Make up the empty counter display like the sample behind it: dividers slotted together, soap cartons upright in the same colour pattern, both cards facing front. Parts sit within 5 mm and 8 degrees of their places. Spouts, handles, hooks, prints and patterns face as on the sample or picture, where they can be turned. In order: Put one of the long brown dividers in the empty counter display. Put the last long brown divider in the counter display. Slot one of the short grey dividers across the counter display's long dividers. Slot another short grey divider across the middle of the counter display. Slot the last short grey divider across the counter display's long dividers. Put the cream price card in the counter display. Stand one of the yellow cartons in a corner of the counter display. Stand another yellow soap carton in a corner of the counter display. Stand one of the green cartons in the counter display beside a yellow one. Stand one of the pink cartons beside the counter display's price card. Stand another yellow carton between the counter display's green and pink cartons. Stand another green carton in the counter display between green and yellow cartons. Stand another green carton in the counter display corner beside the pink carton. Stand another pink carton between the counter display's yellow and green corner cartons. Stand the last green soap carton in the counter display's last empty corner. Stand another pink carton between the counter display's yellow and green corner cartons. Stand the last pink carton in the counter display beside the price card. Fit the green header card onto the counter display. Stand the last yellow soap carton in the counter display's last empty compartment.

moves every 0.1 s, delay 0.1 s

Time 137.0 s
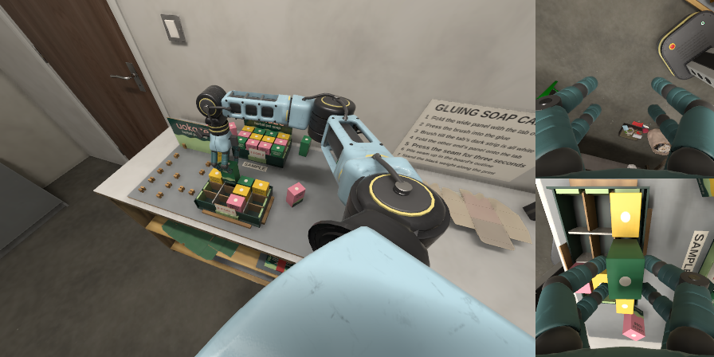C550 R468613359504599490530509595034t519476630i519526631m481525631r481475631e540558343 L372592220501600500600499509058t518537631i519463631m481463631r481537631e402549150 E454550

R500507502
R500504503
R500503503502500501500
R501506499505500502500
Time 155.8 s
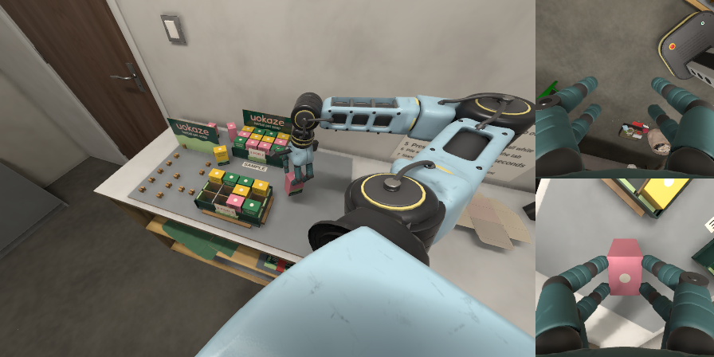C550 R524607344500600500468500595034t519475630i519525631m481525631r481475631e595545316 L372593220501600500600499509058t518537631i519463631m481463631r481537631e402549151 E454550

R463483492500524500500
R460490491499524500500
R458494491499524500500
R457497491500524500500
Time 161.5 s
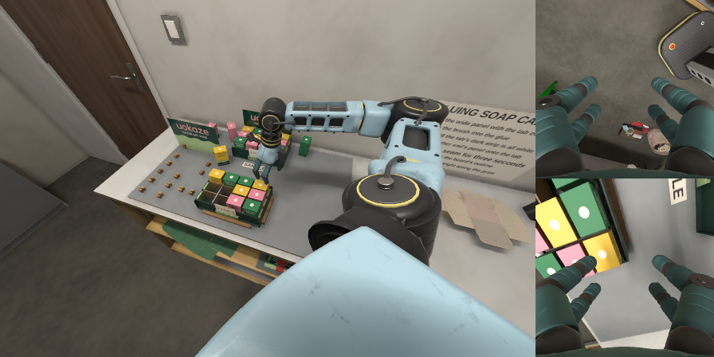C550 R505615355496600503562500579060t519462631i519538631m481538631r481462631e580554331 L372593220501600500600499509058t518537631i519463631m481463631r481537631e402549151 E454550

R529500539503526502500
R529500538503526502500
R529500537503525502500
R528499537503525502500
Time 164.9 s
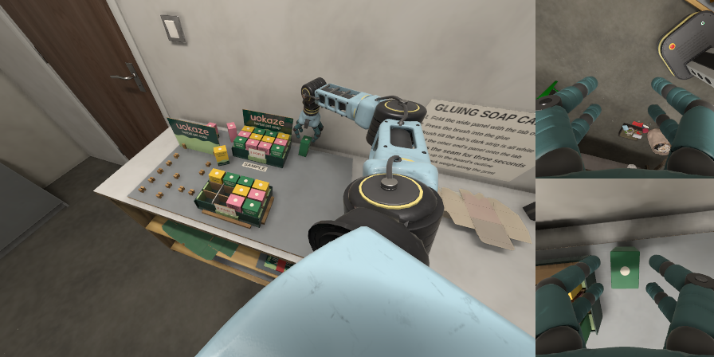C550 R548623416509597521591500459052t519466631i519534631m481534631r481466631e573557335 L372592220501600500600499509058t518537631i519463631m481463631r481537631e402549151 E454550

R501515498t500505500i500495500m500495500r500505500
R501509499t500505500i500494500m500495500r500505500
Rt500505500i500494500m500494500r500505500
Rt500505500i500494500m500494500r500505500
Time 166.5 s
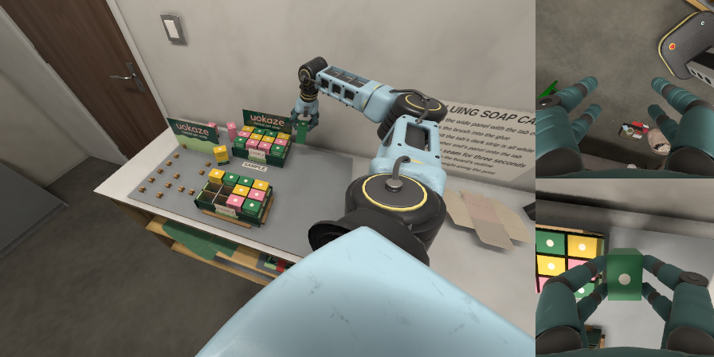C550 R537604408503597523599500484034t519475631i519525631m481525631r481475631e578552332 L372592220501600500600499509058t518537631i519463631m481463631r481537631e402549150 E454550

R444491456499475500500
R443497455499474500500
R443499455499474500500
R443499456499474501500
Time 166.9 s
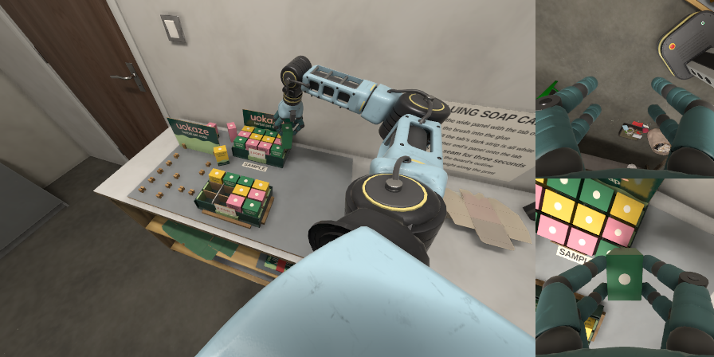C550 R520601395498597523599499511034t519475631i519525631m481525631r481475631e579552332 L372592220501600500600499509058t518537631i519463631m481463631r481537631e402549151 E454550

R443499456499475501500
R444499456499474501500
R444500456500474500500
R445500457500474500500e474505513
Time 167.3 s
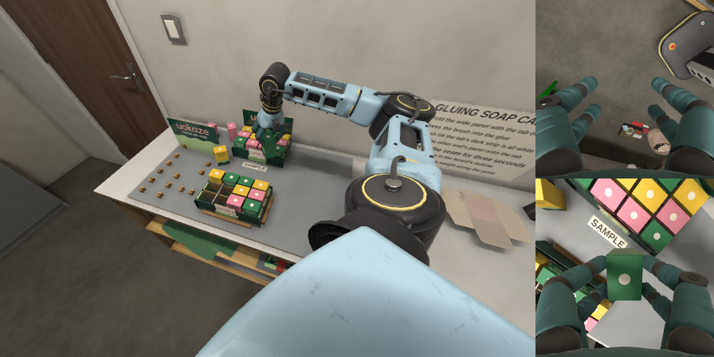C550 R501601381492597521592500538034t519475631i519525631m481525631r481475631e575553334 L372592220501600500600499509058t518537631i519463631m481463631r481537631e402549150 E454550

R445499457500474501500
R445499457499475501500
R444499456499475501500
R443499456499475500500
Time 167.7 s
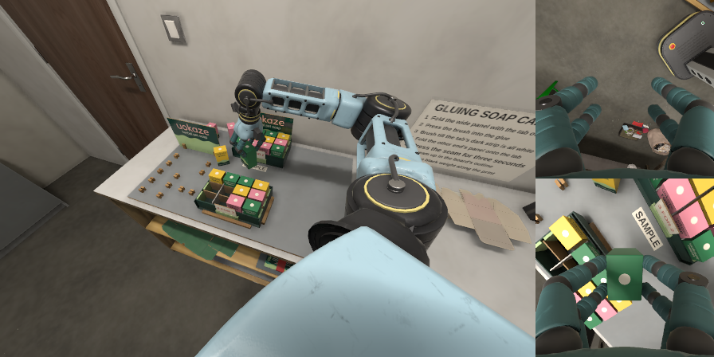C550 R483601367486597518578500563034t519475631i519525631m481525631r481475631e566556338 L372593220501600500600499509058t518537631i519463631m481463631r481537631e402549150 E454550

R443499456500475500500
R443499456500476501500
R444500457500476501500
R447508459500477501500e452505503
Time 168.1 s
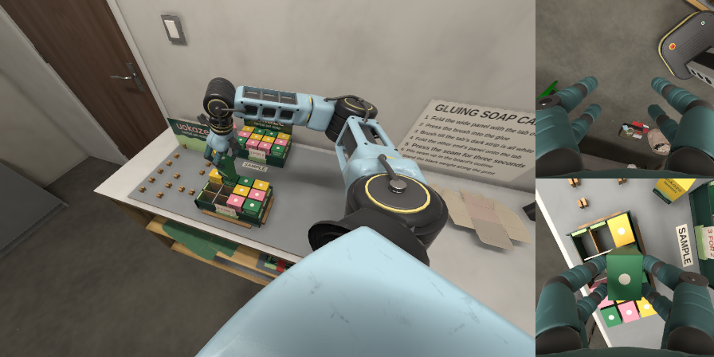C550 R464601353482598513557500582034t519475631i519525631m481525631r481475631e552558342 L372593220501600500600499509058t518537631i519463631m481463631r481537631e402549150 E454550

R452519463500478501500
R466531472500482501500
R480536483500486501500
R492528492
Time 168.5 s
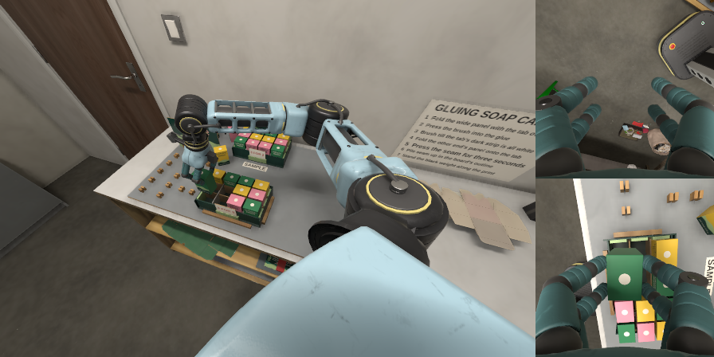C550 R449608342479598508537500593034t519475631i519525631m481525631r481475631e538561343 L372593220501600500600499509058t518537631i519463631m481463631r481537631e403549151 E454550

R499516498500496501500
hold
R502501500
hold
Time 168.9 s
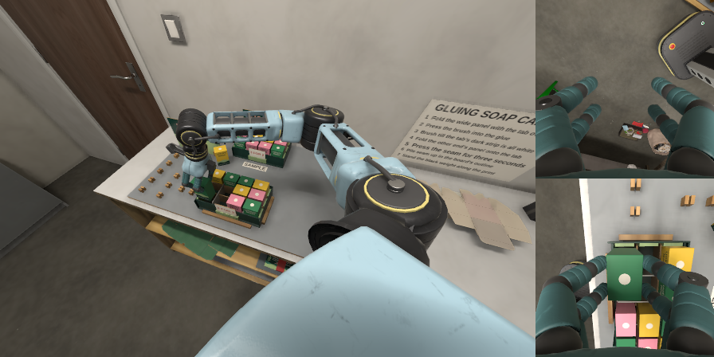C550 R448614341478597507532500595034t519475631i519525631m481525631r481475631e536564342 L372592220501600500600499509058t518537631i519463631m481463631r481537631e402549150 E454550

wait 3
R502498500
hold
R502498500
hold
hold
R499500498502499496500
R497502497504499492500
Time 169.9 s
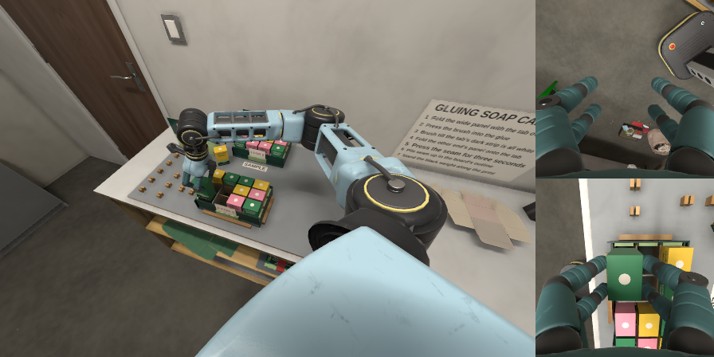C550 R448613341478597507532500595034t519475631i519525631m481525631r481475631e536564342 L372593220501600500600499509058t518537631i519463631m481463631r481537631e402549150 E454550

R495503495505499489500
R494502495506499489500
R496502497
R498503498
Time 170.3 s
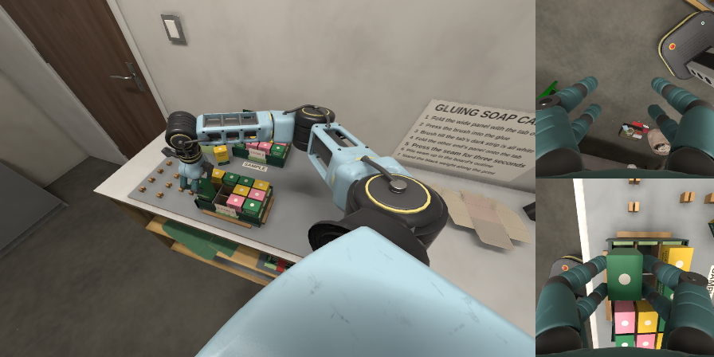C550 R447614340488599511530493595034t519475631i519525631m481525631r481475631e530563341 L372593220501600500600499509058t518537631i519463631m481463631r481537631e402549150 E454550

R499503498
R498503497
R500505499498500503500
R504508502497500506500
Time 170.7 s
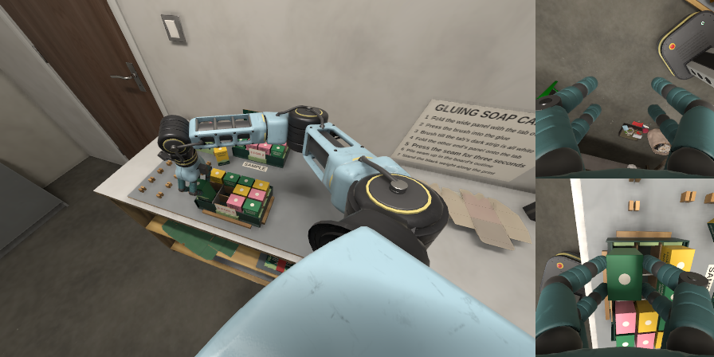C550 R446616340491599513529490595034t519475631i519525631m481525631r481475631e527563341 L372592220501600500600499509058t518537631i519463631m481463631r481537631e402549150 E454550

R508513504495500508500
R510516505495500509500
R509518504495500508500
R507518503496500506500
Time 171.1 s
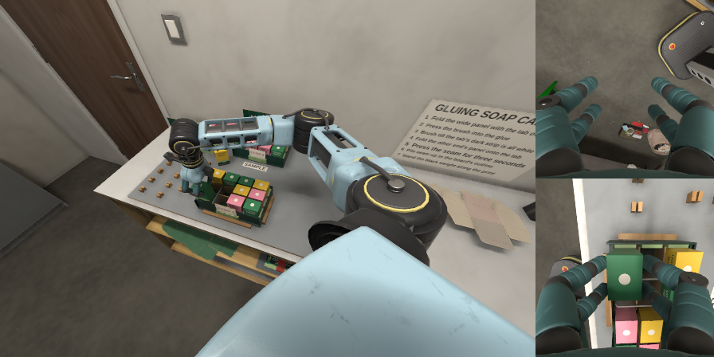C550 R447620340484598509530496595034t519475631i519525631m481525631r481475631e532565341 L372593220501600500600499509058t518537631i519463631m481463631r481537631e403549150 E454550

R504518501
R502516500499500502500
R502513500
R502509500
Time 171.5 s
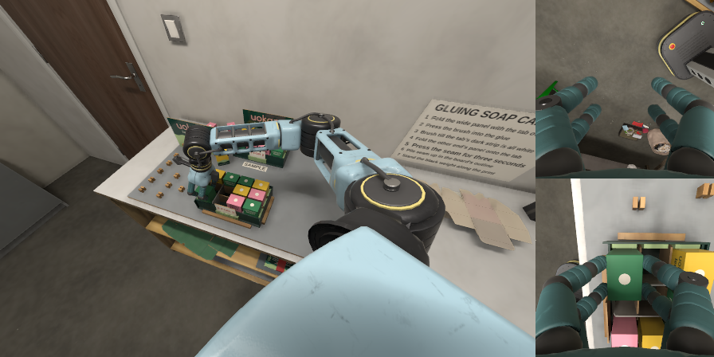C550 R448626341479598506530501595034t519475631i519525631m481525631r481475631e536568341 L372592220501600500600499509058t518537631i519463631m481463631r481537631e402549150 E454550

hold
hold
hold
hold
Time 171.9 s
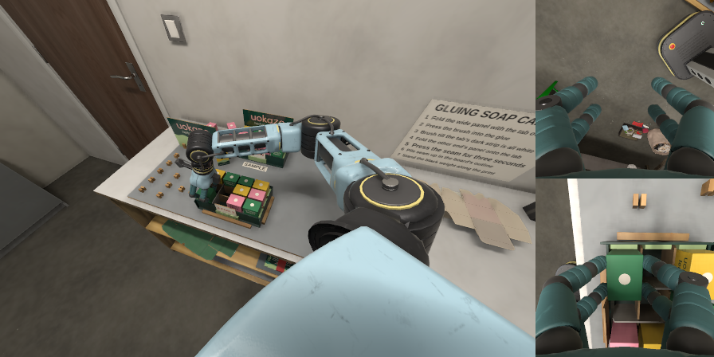C550 R448628341479598506530501595034t519475631i519525631m481525631r481475631e536569341 L372592220501600500600499509058t518537631i519463631m481463631r481537631e402549150 E454550

Rt500505499i500491498m500491498r500509498
Rt500499500i500500501m500500501r500499500
Rt500498500i500502500m500502500r500498500
Rt500496500i500504500m500504500r500496500
Rt500490500i500511499m500511499r500490500
Rt500489500i500511499m500511499r500489500
Rt500493500i500508500r500492500
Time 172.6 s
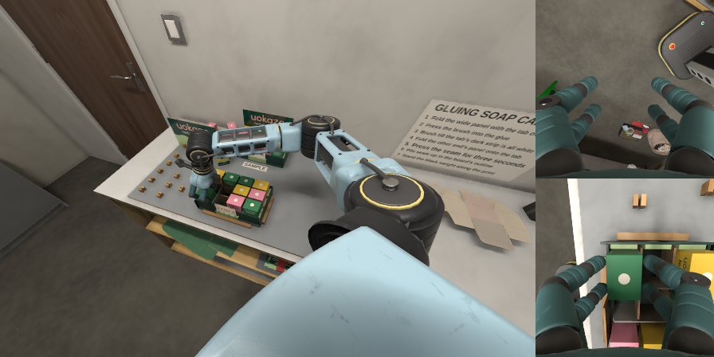C550 R448628341479598506530501595044t519470631i519530632m481529632r481470631e536569341 L372593220501600500600499509058t518537631i519463631m481463631r481537631e402549151 E454550

Ri500503500m500504500
Rm500501500r500499500
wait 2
R501498500
R501491500
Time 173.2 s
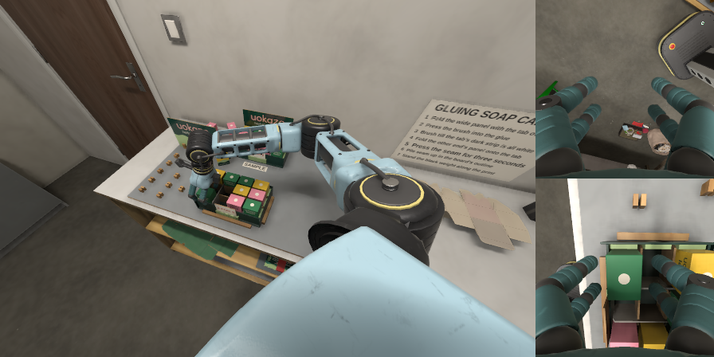C550 R448628341479598506530501595058t519463631i519537631m481538631r481463631e536569341 L372593220501600500600499509058t518537631i519463631m481463631r481537631e402549151 E454550

R501481499
R501467499500500499500
R501452499499500498500
R503440501499500497500
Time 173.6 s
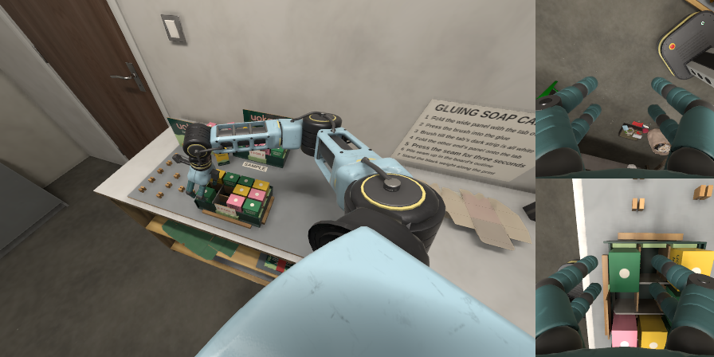C550 R448622341479598506530501595058t519463631i519537631m481538631r481463631e536567341 L372593220501600500600499509058t518537631i519463631m481463631r481537631e402549151 E454550

R507433502499500496500
R517434505498500495500
R530439509498500494500
R545451514498500494500
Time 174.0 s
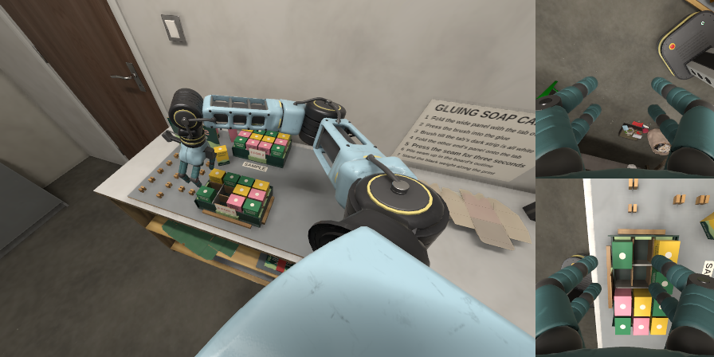C550 R451601342483598505530501595058t519463631i519537631m481538631r481463631e536560343 L372593220501600500600499509058t518537631i519463631m481463631r481537631e403549151 E454550

R557466518498500494500
R565479520498500494500
R568490521498500494500
R570496522498500494500
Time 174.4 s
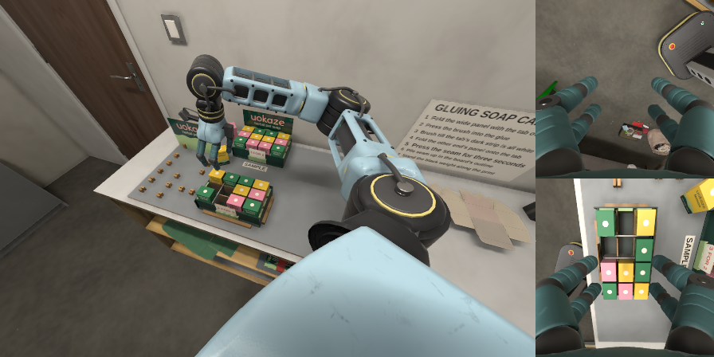C550 R468590348489599503530501595058t519463631i519537631m481538631r481463631e546555343 L372592220501600500600499509058t518537631i519463631m481463631r481537631e402549151 E454550

R570499522498500494500
R570500522498500494500
R570500522498500494500
R565504520499500494500
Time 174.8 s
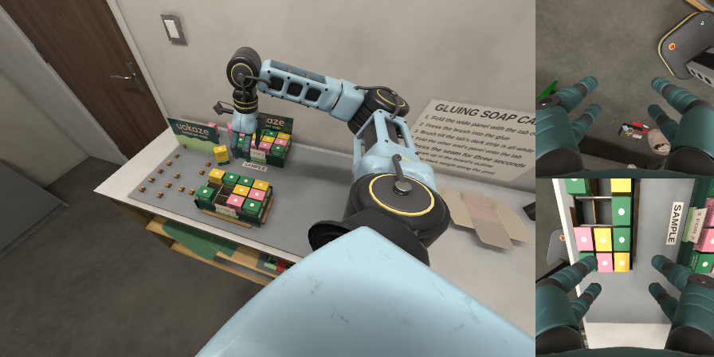C550 R490589355494600501530501595058t519463631i519537631m481538631r481463631e564553339 L372592220501600500600499509058t518537631i519463631m481463631r481537631e402549151 E454550

R554509516499500495500
R538511511
R522508506
hold
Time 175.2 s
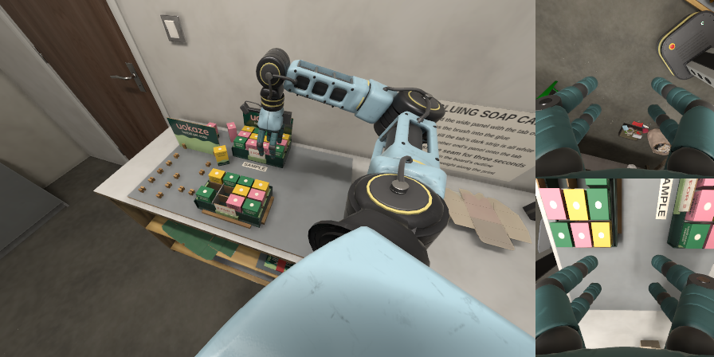C550 R506592360499600500530501595058t519463631i519537631m481538631r481463631e576551333 L372592220501600500600499509058t518537631i519463631m481463631r481537631e402549151 E454550

R503501500
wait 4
R500500499
hold
hold
B500501499
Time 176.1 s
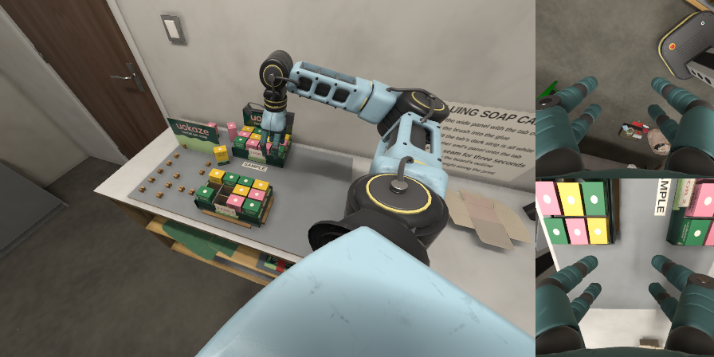C550 R508593360500600500530500595058t519463631i519537631m481538631r481463631e578551332 L372592220501600500600499509058t518537631i519463631m481463631r481537631e402549151 E454550

B500503495
B500506490
B501509484
R500499498 B501512479
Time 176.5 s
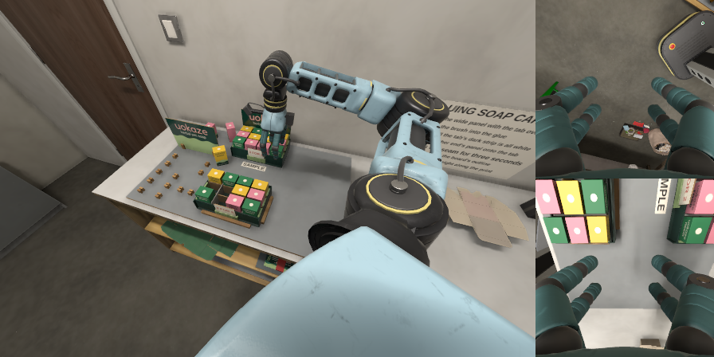C550 R508593360500600500530500595058t519463631i519537631m481538631r481463631e578551332 L372592220500600500600500509058t518537631i519463631m481463631r481537631e402549150 E454550

B501515474
B501518469
B502521463
B502524458
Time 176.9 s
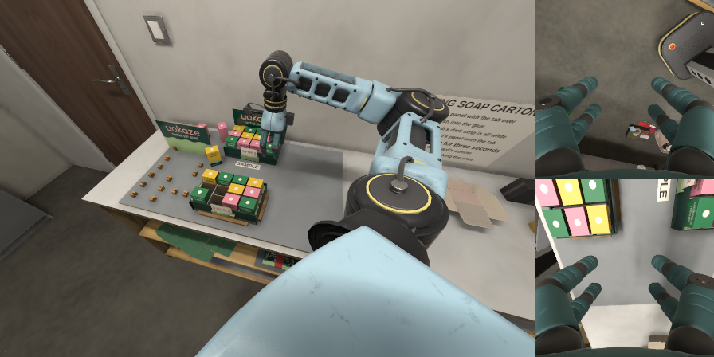C550 R508593360500600500530500595058t519463631i519537631m481538631r481463631e578551332 L372592220501600500600499509058t518537631i519463631m481463631r481537631e402549150 E454550

B502527453
B502529449
B503531444
B503534440
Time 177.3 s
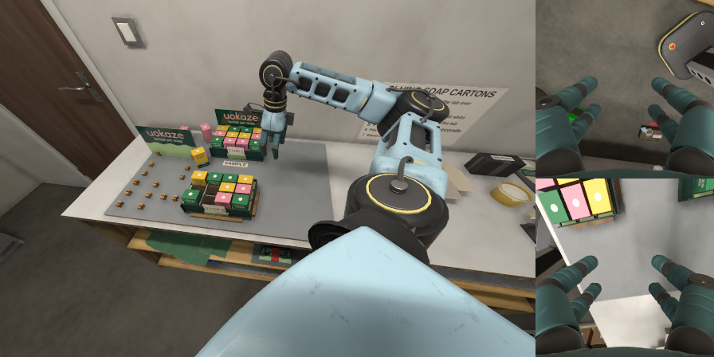C550 R508593360500600500530500595058t519463631i519537631m481538631r481463631e578551332 L372592220501600500600499509058t518537631i519463631m481463631r481537631e402549151 E454550

B504537436
B504539433
B504540429
B504542425
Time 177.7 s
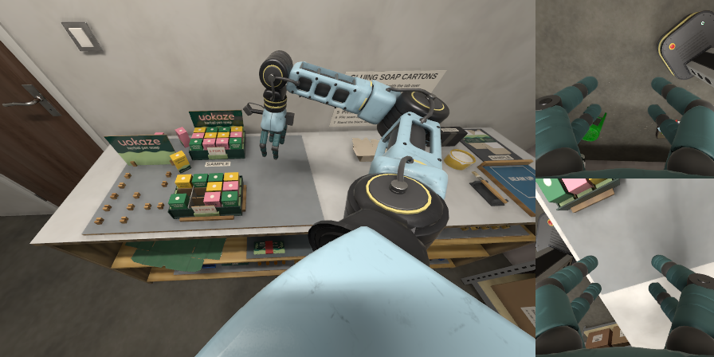C550 R507593360499600500530500595058t519463631i519537631m481538631r481463631e578551332 L372592220501600500600499509058t518537631i519463631m481463631r481537631e402549151 E454550

B505544422
B505546419
B506547417
B506549415
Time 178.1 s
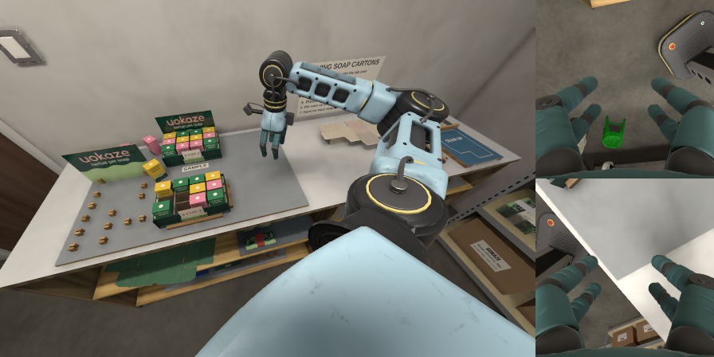C550 R507593360499600500530500595058t519463631i519537631m481538631r481463631e577551332 L372592220501600500600499509058t518537631i519463631m481463631r481537631e401549151 E454550

B506550414
B506550412
B506550410
B506551409
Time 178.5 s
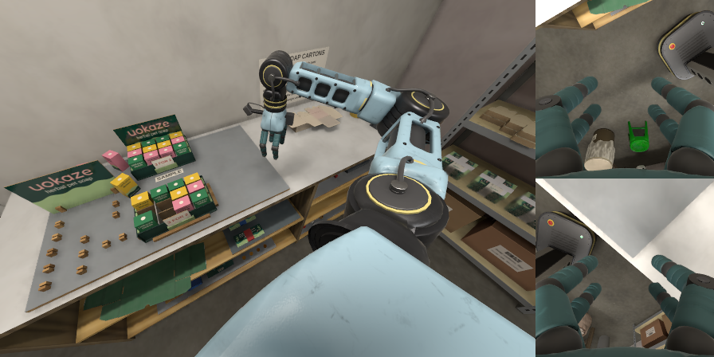C550 R508593360500600500530500595058t519463631i519537631m481538631r481463631e578551333 L372592220501600500600499509058t518537631i519463631m481463631r481537631e402549151 E454550

B506552409
B507552409
B507552409
B506551410
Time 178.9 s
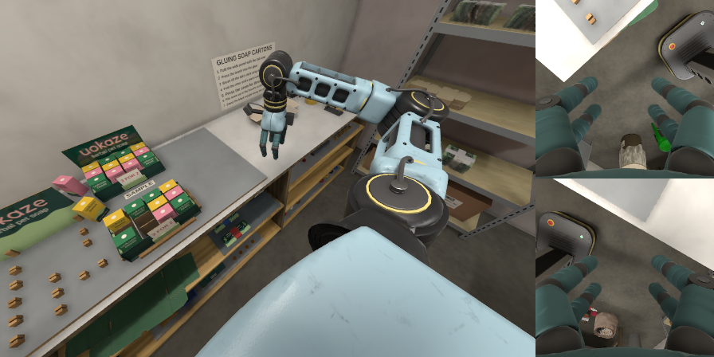C550 R507593360499600500530500595058t519463631i519537631m481538631r481463631e577551333 L372592220501600500600499509058t518537631i519463631m481463631r481537631e401549151 E454550

B506550411
B506550412
B506550413
B506548414
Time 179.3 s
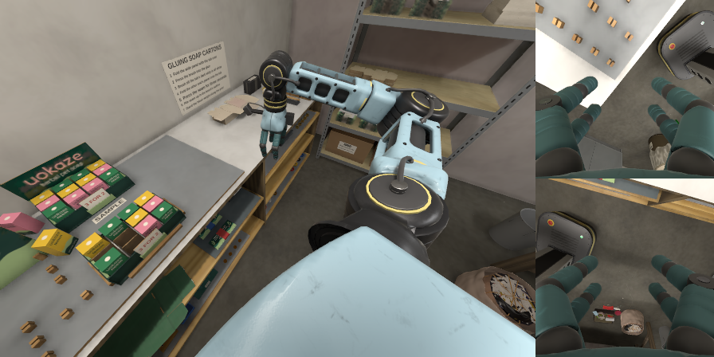C550 R507593360500600500530500595058t519463631i519537631m481538631r481463631e578551333 L372592220501600500600499509058t518537631i519463631m481463631r481537631e402549151 E454550

B506547417
B505546420
B504544422
B505542425
